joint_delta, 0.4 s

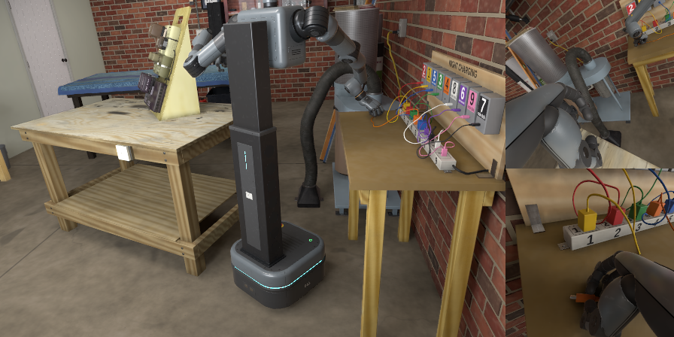R joints 60 13 -82 27 -143 68 -21, 666 -189 860, 50 -1 -87, -17 -98 -9, 0, tips 17 33 107, 25 55 108, 6 44 73, -13 40 64. L joints -50 26 68 127 103 -89 -46, 179 522 1141, 9 -15 -99, -93 34 -14, 11, tips 17 -27 108, 26 -66 109, 6 -43 75, -13 -40 67. Torso joints 837. Base. Camera -1184 -1219 1438, 60 70 -39, 73 -68 -8

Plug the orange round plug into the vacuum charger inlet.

R499494501492498494502501t502511495i499490494m500500495r500500496 L501501499500499500501499t500500500i500500500m500500500r500500500 B500500500
